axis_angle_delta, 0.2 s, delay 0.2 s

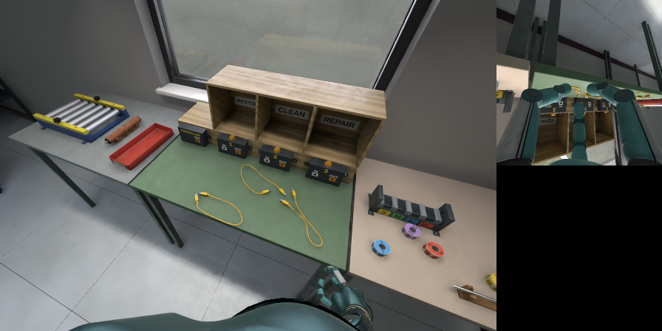R 385 -92 55, 58 46 -67, -28 89 37, 30, tips 0 -23 153, 20 12 153, -20 12 152. Base. Head 30 47. Camera 98 40 781, 59 34 -73, 50 -86 0

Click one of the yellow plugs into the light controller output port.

position: 0.1 0.1 0.0; rotation: -0.25 0.96 0.12 0.1; gripper: 3.1; thumb: 0.0 0.0 -0.1; index: 0.0 -0.1 0.0; middle: -0.1 0.0 0.0
base: 4.4 0.4 10.0
